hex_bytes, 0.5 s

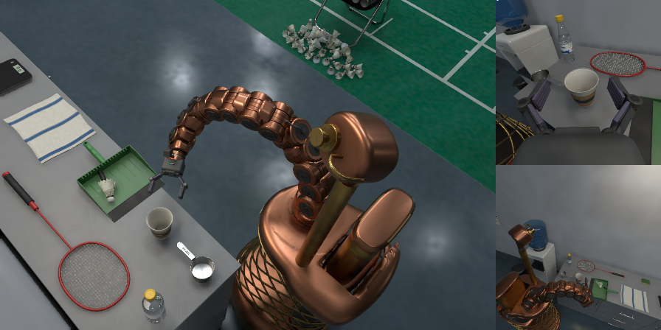R -161 1220 697, -18 18 -97, -98 10 20, 96. Camera 1383, 8 82 57, 99 -10 0

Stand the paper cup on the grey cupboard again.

9547E177E800800800002
